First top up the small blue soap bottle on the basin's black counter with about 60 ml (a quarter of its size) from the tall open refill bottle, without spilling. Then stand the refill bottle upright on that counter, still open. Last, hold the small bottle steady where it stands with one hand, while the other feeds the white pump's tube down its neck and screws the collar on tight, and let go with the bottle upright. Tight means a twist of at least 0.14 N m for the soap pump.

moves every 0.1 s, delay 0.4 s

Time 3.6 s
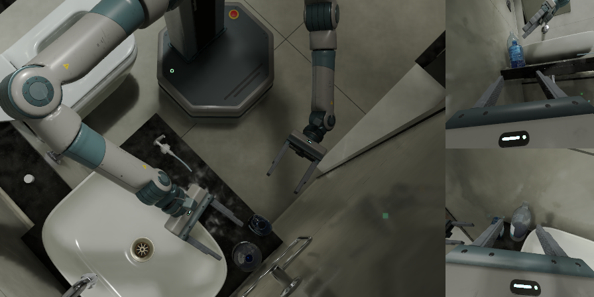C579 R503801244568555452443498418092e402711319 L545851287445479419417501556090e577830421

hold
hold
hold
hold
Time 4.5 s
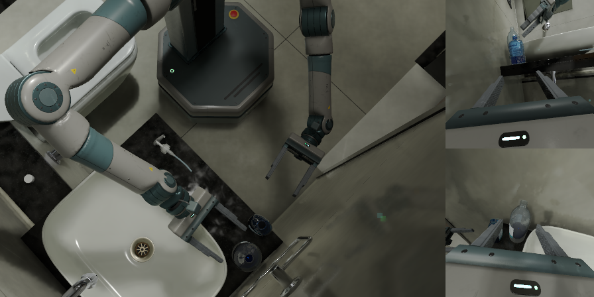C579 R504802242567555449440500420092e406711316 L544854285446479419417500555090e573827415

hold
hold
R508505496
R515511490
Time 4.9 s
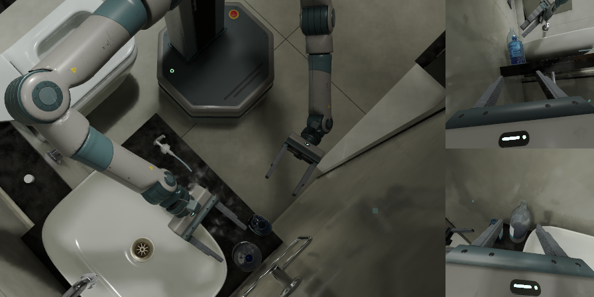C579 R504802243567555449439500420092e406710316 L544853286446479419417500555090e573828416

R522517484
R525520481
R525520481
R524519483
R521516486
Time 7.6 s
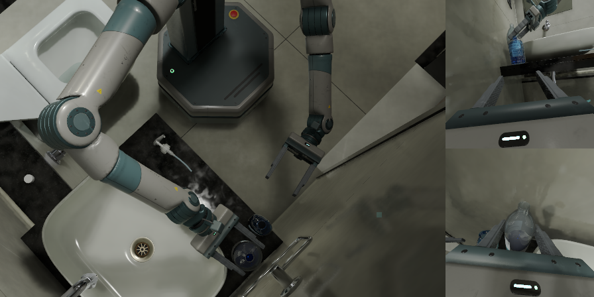C579 R518809232567555450439502421077e419718306 L544853286446479419417500556090e573828417

R508453514514505484500
R512467520516505483500
R515480525516505482500
R517491528517505481500
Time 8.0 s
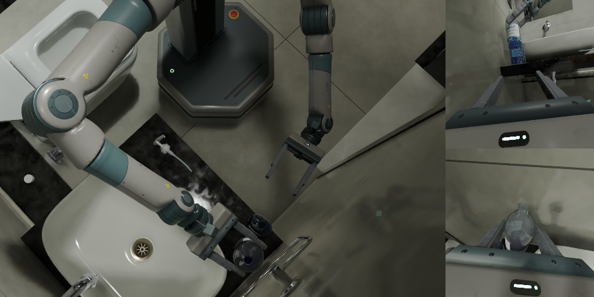C579 R518790233570553453437515423077e413711312 L544853286446479418417500555090e573829417

R519500531517505481500
R520506532517505481500
R521511534517505481500
R520514533517505482500
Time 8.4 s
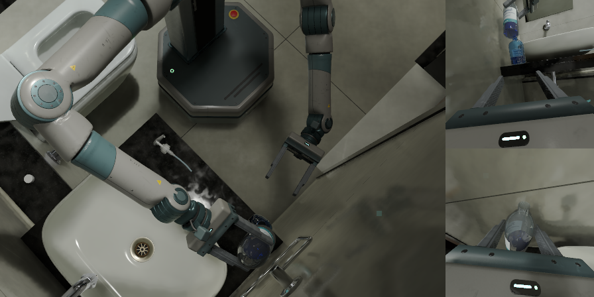C579 R521779237577548457438538431077e408711315 L544853286446479418416500555090e573829417

R519515532516505483500
R518515530515504485500
R516514527513504486500e495543496
R513513523512503487500e499536496
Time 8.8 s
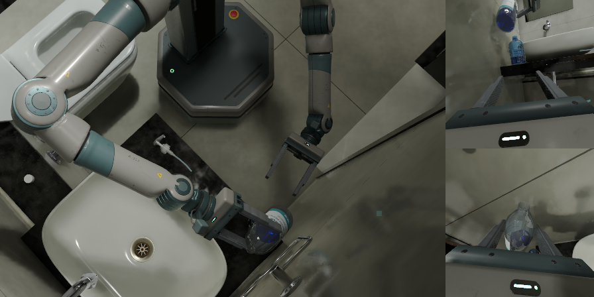C579 R527780247583539460445562444077e403721314 L544853286446480418416500555090e573829417

R512512521511503488500
R514514522511503488500
R517518523512504487500e515515489
R520523521512503487500e526503483
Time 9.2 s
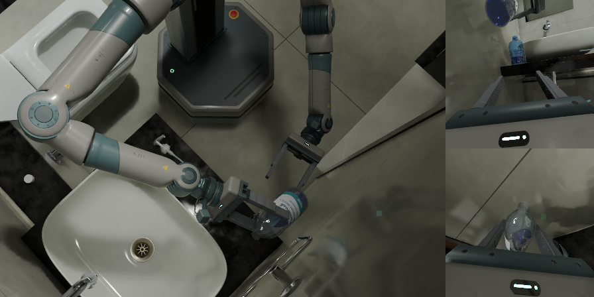C579 R533786256587531462454579459077e401735312 L544853286446480418416500555090e573829417

R522526516509502490500e535494479
R521527510506500493500e541487477
R517525504e542487479
R512518501e534488484 L499498502
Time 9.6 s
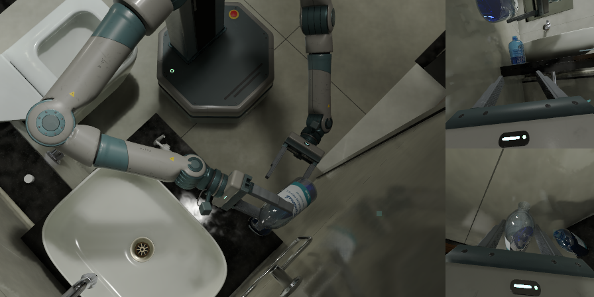C579 R538792262589524461464589471077e402743311 L544853286446480418416500555090e573829417

Re523492490
R503503501
R501499502
hold
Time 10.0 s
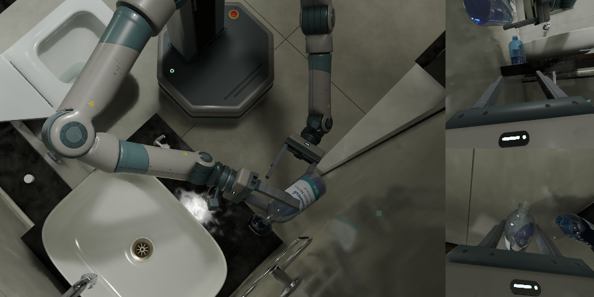C579 R544801265590519461472594479077e414740304 L544853286446480418416500555090e573829417

hold
R500498502501500499500
hold
R500498502 L500497502
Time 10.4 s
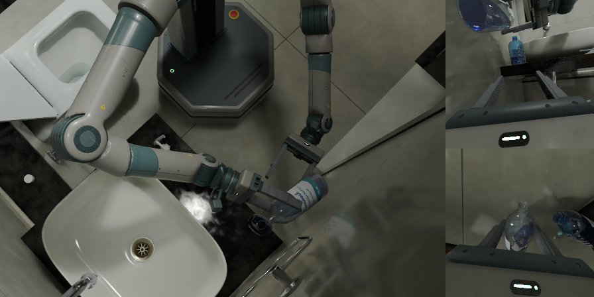C579 R546804265590519462472594479077e419738302 L544853286446479418416500555090e573829417

R500502502e501506499 Le503504500
R500507502e501511499 Le507512504
R500513502e501517499 Le510519507
R500516502e501520500 Le511522508
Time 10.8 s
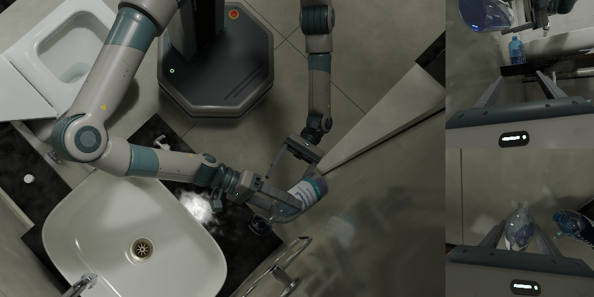C579 R546804265590519462472594480077e419738302 L544853286446479418416500555090e573829417

R500516502e501521500 Le510522507
R500514502e501519500 L500499502e508519505
R500509502e501514499 Le505513502
hold
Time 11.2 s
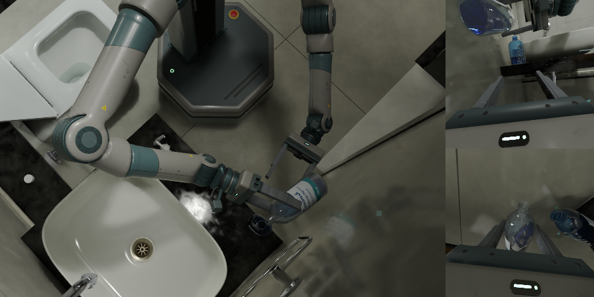C579 R546806265590519462472594480077e419740302 L544853286446480418416500555090e575832419

hold
hold
L500498502
hold
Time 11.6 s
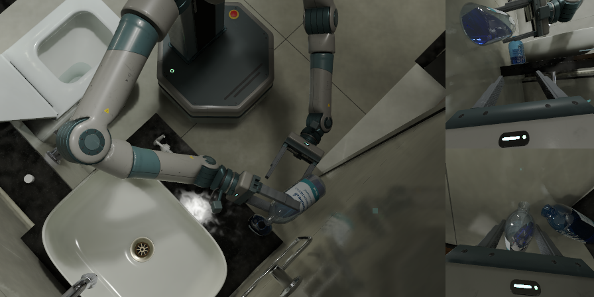C579 R546812265590519462472594480077e419746302 L544853286446480418416500555090e578839422

hold
R499496502502500495500e505502498
R499495502505500492500e507499497
R499494502507500489500e510500496
R500494501508501489500e512497495
R500493502508501488500e512498495
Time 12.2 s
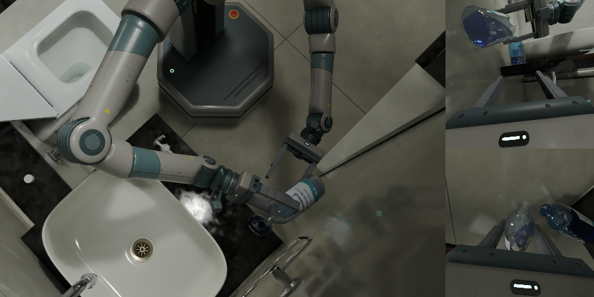C579 R546813265590519462472594480077e419747302 L544853286446480418416500555090e579839422

R500492502508501488500e516496494
R500492502508500488500e517496494
R500491502508500488500e518495494
R500490501508500488500e518495494
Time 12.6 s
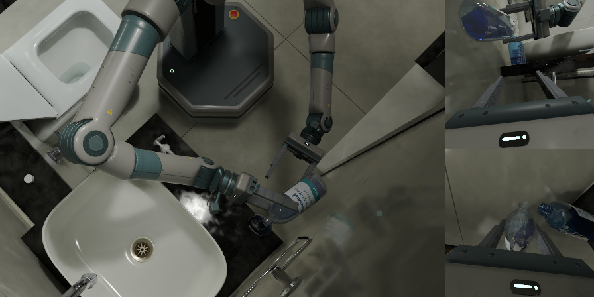C579 R546812265592513463481597486077e421746301 L544853286446480418416500555090e579839422

R501489502508500488500e519495494
R501490502507500489500e519495494
R501490503506500490500e517495495
Re514497496
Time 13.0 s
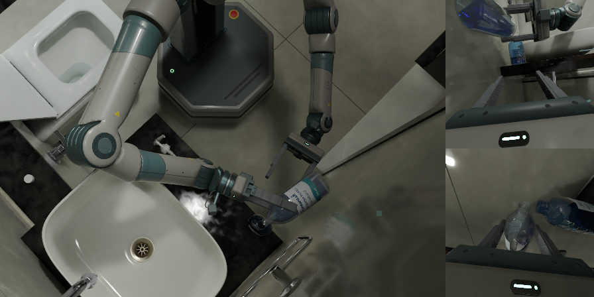C579 R546810265593504463493600495077e425745300 L544853286446479418416500555090e579839422

hold
R500496502
hold
hold
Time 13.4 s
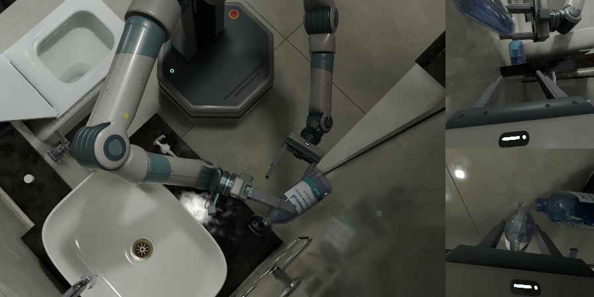C579 R546807265593496463505600504077e430743298 L544853286446480418416500555090e579839422

hold
hold
hold
hold
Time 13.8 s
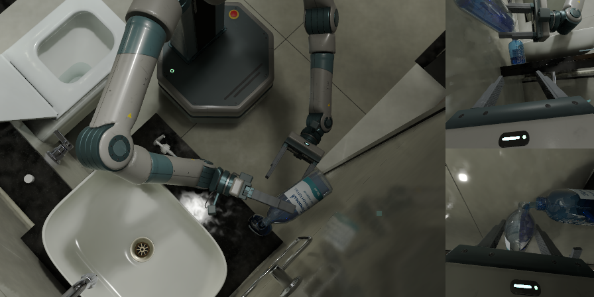C579 R546806265593494463508600505077e432742298 L544853286446480418416500555090e579839422

hold
hold
hold
hold
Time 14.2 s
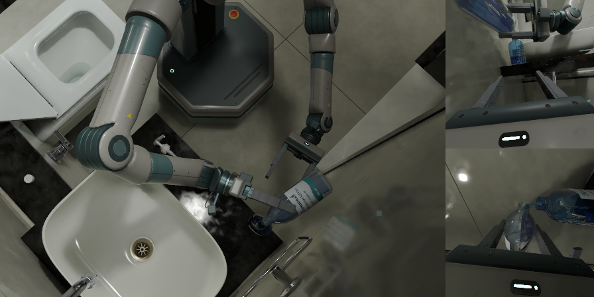C579 R546806265593494463508600505077e432742298 L544853286446480418416500555090e579839422

hold
hold
hold
hold
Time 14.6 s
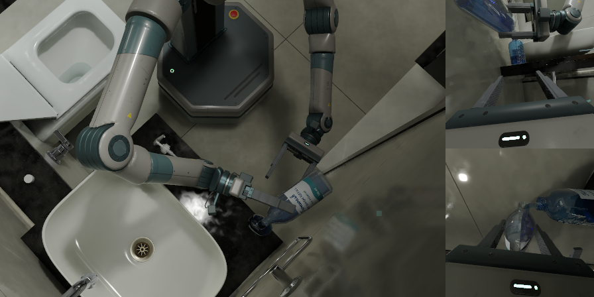C579 R546806265593494463508600505077e432742298 L544853286446480418416500555090e579839422

hold
hold
hold
hold
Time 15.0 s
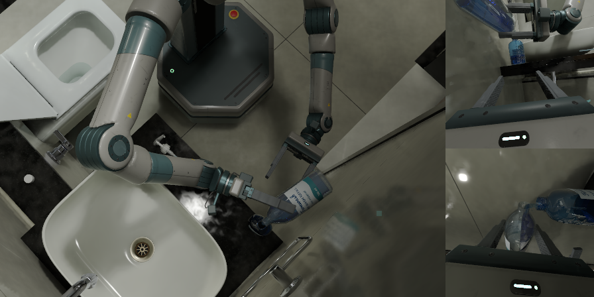C579 R546806265593494463508600505077e432742298 L544853286446480418416500555090e579839422

hold
hold
hold
hold
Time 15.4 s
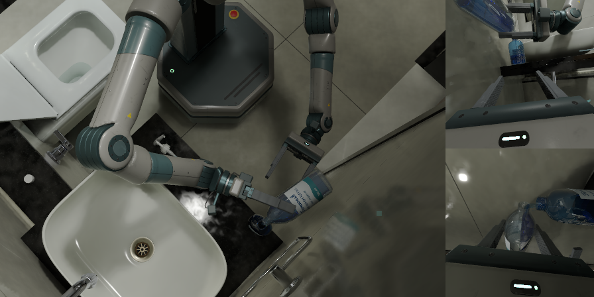C579 R546806265593494463508600505077e432742298 L544853286446480418416500555090e579839422

hold
hold
hold
hold
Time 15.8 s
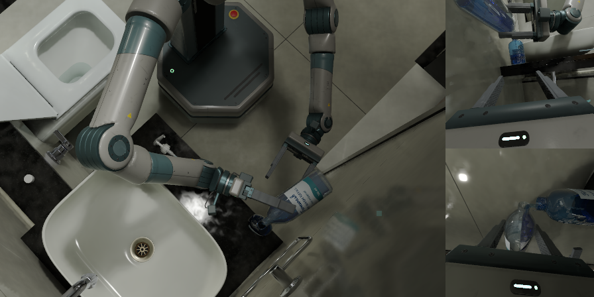C579 R546806265593494463508600505077e432742298 L544853286446480418416500555090e579839422

hold
hold
hold
hold
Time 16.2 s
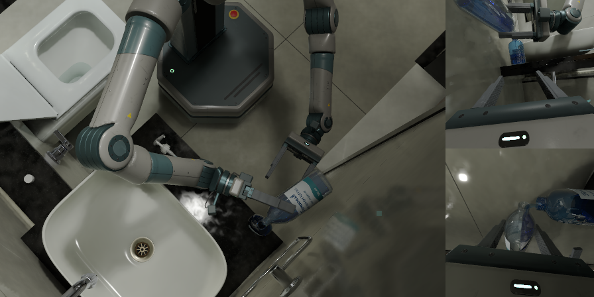C579 R546806265593494463508600505077e432742298 L544853286446480418416500555090e579839422

hold
hold
hold
hold
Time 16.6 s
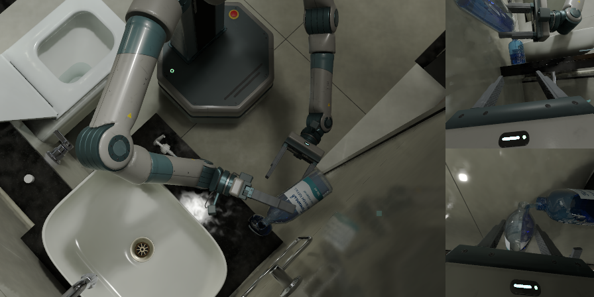C579 R546806265593494463508600505077e432742298 L544853286446480418416500555090e579839422

hold
hold
hold
hold
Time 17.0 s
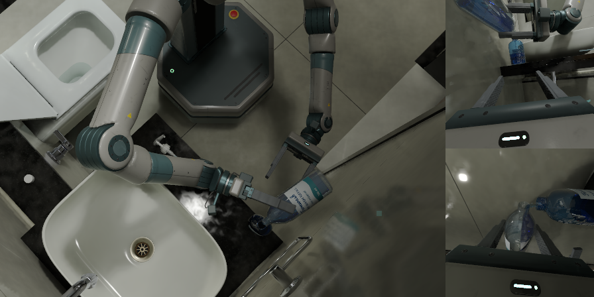C579 R546806265593494463508600505077e432742298 L544853286446480418416500555090e579839422

hold
hold
hold
hold
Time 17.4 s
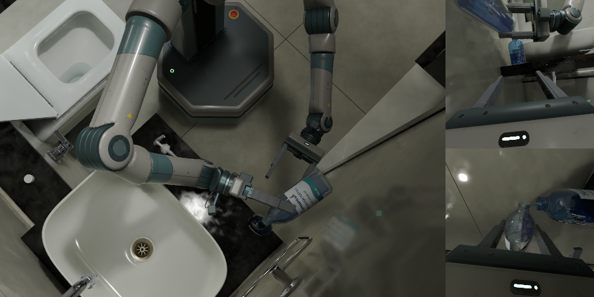C579 R546806265593494463508600505077e432742298 L544853286446480418416500555090e579839422

hold
hold
hold
hold
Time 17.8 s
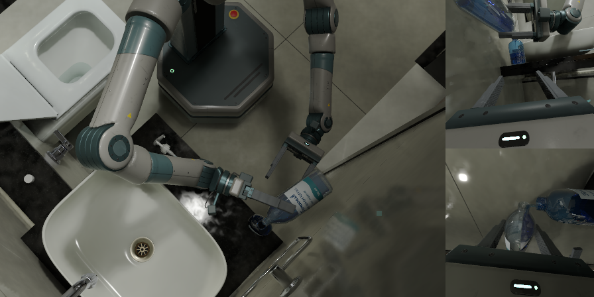C579 R546806265593494463508600505077e432742298 L544853286446480418416500555090e579839422

hold
hold
hold
hold
